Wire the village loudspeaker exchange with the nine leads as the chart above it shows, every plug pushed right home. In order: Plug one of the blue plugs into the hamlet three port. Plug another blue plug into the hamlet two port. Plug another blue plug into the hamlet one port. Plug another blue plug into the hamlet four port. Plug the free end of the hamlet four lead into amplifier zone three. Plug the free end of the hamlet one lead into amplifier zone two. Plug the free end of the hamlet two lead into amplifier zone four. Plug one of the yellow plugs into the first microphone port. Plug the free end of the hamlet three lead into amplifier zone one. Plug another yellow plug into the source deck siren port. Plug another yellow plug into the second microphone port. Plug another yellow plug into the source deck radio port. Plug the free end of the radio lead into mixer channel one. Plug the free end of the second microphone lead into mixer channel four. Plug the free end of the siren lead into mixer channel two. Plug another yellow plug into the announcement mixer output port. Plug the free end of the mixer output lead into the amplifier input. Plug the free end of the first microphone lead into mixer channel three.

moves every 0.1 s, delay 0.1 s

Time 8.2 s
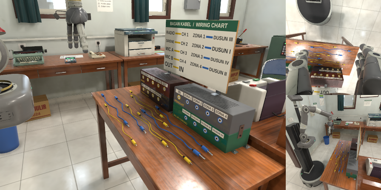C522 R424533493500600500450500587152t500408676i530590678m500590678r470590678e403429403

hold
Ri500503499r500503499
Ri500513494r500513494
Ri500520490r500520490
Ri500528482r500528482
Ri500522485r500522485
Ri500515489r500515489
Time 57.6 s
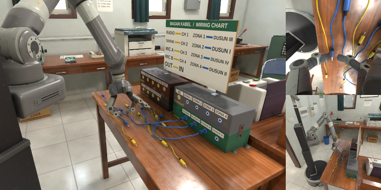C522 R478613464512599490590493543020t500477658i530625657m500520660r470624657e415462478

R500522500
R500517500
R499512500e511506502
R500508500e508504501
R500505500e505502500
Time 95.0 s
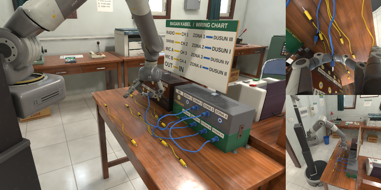C522 R512594480495599514402493520001t500484658i530617664m500509659r470611667e473457409

R527487449499515501500
R527489448499515501500
R526491448499516502500
R526493448499516502500
R526494448499516501500e498500476
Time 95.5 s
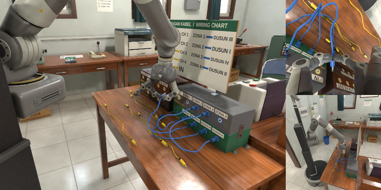C522 R526587451496599514413490549001t500484658i530618663m500509659r470613666e470454394

R526495448499516501500
R526496447499516501500
R527497448499515501500
R527499448499516502500
R528501448500517501500
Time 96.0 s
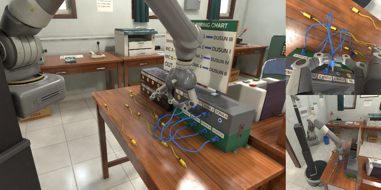C522 R540585422498599514432489573001t500484658i530618663m500509659r470613666e470456383

R530507456500516501500
R532516470499514501500
R529520485499511501500
R521517496499507500500
R511510501
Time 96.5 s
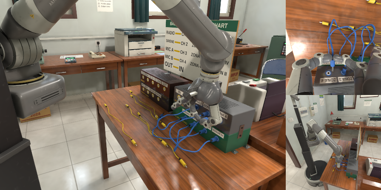C522 R556592404499599514454487588001t500484658i530618663m500509659r470613666e478467379

R505505502500501499500t500504498i500499500m500496498
Ri500499501m500495498r500499501
Ri500497502m500494497r500498502
Rt500505498i500494504m500493497r500497502
Ri500496503m500492496r500496503
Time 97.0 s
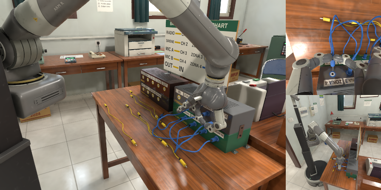C522 R558594404499599514456487589001t500485658i530617663m500509659r470612667e479469379

Rt500506497i500495504r500496503
R503500502500502499500t500506497i500494504m500491495r500495503
R507499506500505499500t500507496i500496503m500490494
R508499507500505500500i500499501m500489494
R506500504t500508496i500498501r500496502
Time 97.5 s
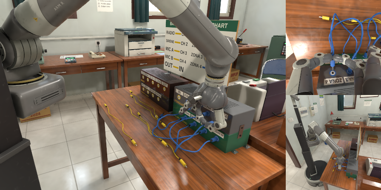C522 R560594406501599514459488590000t500485658i530608670m500508659r470605671e480469380

R504500501i500499501m500488493r500495503
R503500502t500509495m500487492r500494503
R504500503i500498501m500486492r500495503
R505500503i500499500r500496502
R505499502500499499500r500496502
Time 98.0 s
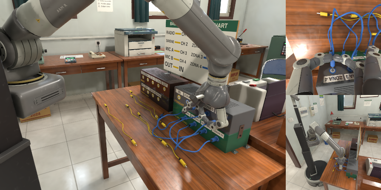C522 R563594408501599514460488591000t500486658i530606671m500508660r470599675e481471382

R505500503500496499500
R506499504500493498500
R508499505501489497500
R508499505501489497500
R508498505501493498500
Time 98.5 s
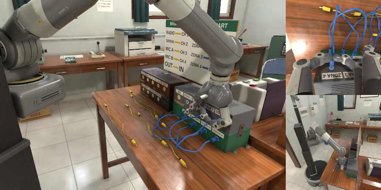C522 R565594409502599515449488585000t500486658i530602674m500508660r470596676e482473381

R509497507501496499500t500506497i500507495m500491495r500501499
R511498509t500504498i500510494m500494497r500505497
R512498509t500503498i500513492m500495498r500511494
R510498508i500513491r500513493
R509497506i500510493r500511494
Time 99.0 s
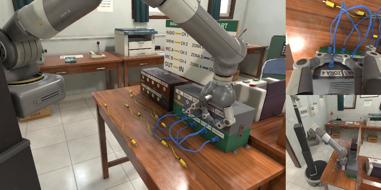C522 R568594410501599515446488583000t500486658i530610669m500508660r470602673e484476382

Ri500505496r500508495
R507498505
R503499504i500502499r500503498
R501499503
hold
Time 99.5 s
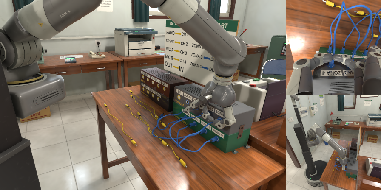C522 R568594410502599515446488583000t500485658i530614666m500508660r470612667e484475382

Ri500501499
Ri500498501
Ri500497502r500501500
Rt500503498i500499501m500496498r500502499
Rt500500499i500504497m500502499r500505496
Rt500496500i500508493m500508500r500506495
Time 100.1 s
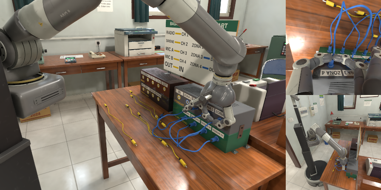C522 R568594410502599515445488583000t500485658i530616664m500508660r470615665e484475382

Rt500494500i500508493m500510500
Rm500510501r500507494
Rt500494500m500505500
Rm500502500r500505496
Rt500495501
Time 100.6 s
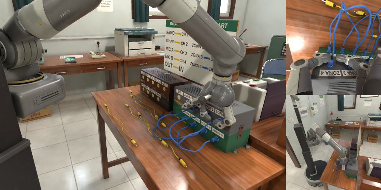C522 R568594411502599516445488583015t500481657i530624657m500519660r470618663e484475382

R500495499
R496489498r500505496
R486482499t500499501r500504496
R473476503t500502500r500503497
R466477515
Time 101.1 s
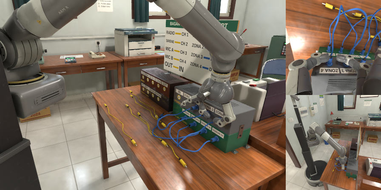C522 R565590410502599516445488583019t500477658i530624657m500519660r470623659e481470381

R464486530500501500500
R466495543
R469500548500501500500
R471502549e493490520
R472504550500501500500e496493521
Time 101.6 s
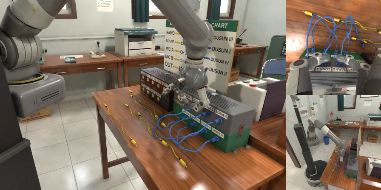C522 R545583431504599516447489584017t500479658i530624657m500519660r470625657e470455390

R473505550
R473505551501501500500
R474506551501501500500
R475506550500501500500
R475507551500501500500
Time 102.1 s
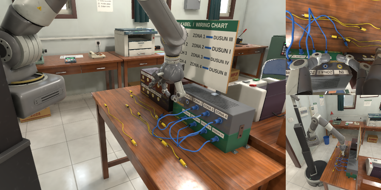C522 R532586456504599516448489585017t500479658i530624657m500519660r470625657e469452402

R475508552
R476508551500501500500
R477508551
R478508552501501499500
R478509552501501499500
